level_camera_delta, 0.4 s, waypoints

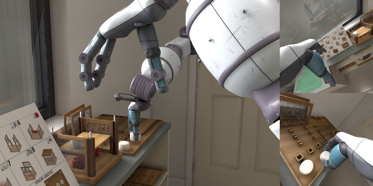R -18 491 1371, 0 100 0, -11 0 99, 37, tips 21 27 153, 34 84 154, 9 85 155. L -26 133 665, 0 100 -1, 94 0 -33, 119, tips 21 14 152, 30 -130 154, 6 -130 154. Base. Camera 543, 0 23 97, 100 0 0

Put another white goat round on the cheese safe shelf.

R500496499500500500485t500505499i500497499m500499500 B500500500
